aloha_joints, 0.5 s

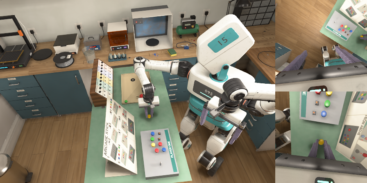R joints 92 62 -83 121 -85 97 8, 380 -262 914, 0 -1 -100, 78 -63 0, 22. L joints 157 23 -128 77 -33 104 -141, 404 176 1224, 0 0 -100, 0 -100 0, 128. Torso joints 305. Base. Camera 924 288 1951, -45 -53 -72, -71 70 -7
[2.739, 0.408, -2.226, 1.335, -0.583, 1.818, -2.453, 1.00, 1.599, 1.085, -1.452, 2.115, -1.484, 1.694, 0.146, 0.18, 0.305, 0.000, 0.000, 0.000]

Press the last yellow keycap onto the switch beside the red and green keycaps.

[2.738, 0.409, -2.226, 1.335, -0.583, 1.819, -2.453, 1.00, 1.611, 0.673, -1.480, 1.870, -1.509, 1.673, 0.311, 0.00, 0.305, 0.000, 0.000, 0.000]
